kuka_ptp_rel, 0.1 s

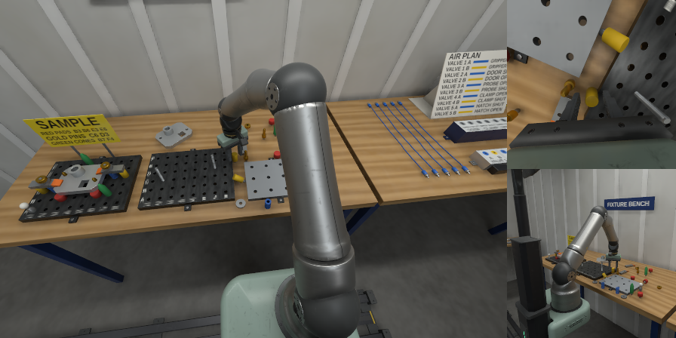R joints -5 41 15 91 -13 50 -5, 588 151 45, 0 0 -100, -50 87 0, 42. Torso joints 510. Base. Camera 8 141 666, 62 -7 -78, -12 -99 0

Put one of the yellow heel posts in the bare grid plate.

PTP_REL {A1 0.03, A2 -0.03, A3 0.22, A4 0.19, A5 -0.27, A6 -0.12, A7 0.35}
